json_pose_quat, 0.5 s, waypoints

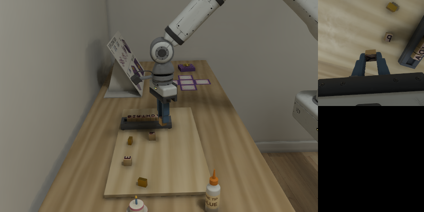R 641 14 121, 0 0 -100, 42 -91 0, 23. Base. Camera 644 884 543, 1 -92 -40, -100 0 -2
{"arm": {"position": [0.641, 0.014, 0.121], "rotation": [0.002, -0.977, -0.213, 0.001], "gripper": 0.023}, "base": [0.000, 0.000, 0.000]}

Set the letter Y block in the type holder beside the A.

{"arm": {"position": [0.636, -0.121, 0.102], "rotation": [0.003, -0.999, -0.033, 0.003], "gripper": 0.013}}
